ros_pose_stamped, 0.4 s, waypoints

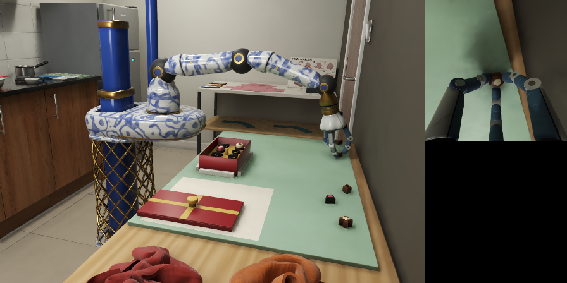R 779 -45 30, 28 3 -96, 64 -75 16, 24, tips 0 -19 147, 18 10 147, -18 10 147. Base. Camera 670 -1344 424, -27 92 -29, 96 28 2
pose: {position: {x: 0.7787, y: -0.0449, z: 0.0301}, orientation: {x: 0.926, y: 0.349, z: 0.137, w: 0.034}}
gripper: {position: 0.0243}
thumb: {thumb_x: 0.0000, thumb_y: -0.0192, thumb_z: 0.1473}
index: {index_x: 0.0178, index_y: 0.0105, index_z: 0.1472}
middle: {middle_x: -0.0178, middle_y: 0.0104, middle_z: 0.1474}
base: {forward: 0.0000, left: 0.0000, turn_left: 0.000}

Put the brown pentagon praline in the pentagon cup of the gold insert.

pose: {position: {x: 0.7793, y: -0.0468, z: 0.0401}, orientation: {x: 0.927, y: 0.348, z: 0.137, w: 0.034}}
gripper: {position: 0.0093}
thumb: {thumb_x: 0.0000, thumb_y: -0.0161, thumb_z: 0.1452}
index: {index_x: 0.0139, index_y: 0.0085, index_z: 0.1449}
middle: {middle_x: -0.0140, middle_y: 0.0085, middle_z: 0.1451}
base: {forward: 0.0000, left: 0.0006, turn_left: 0.000}
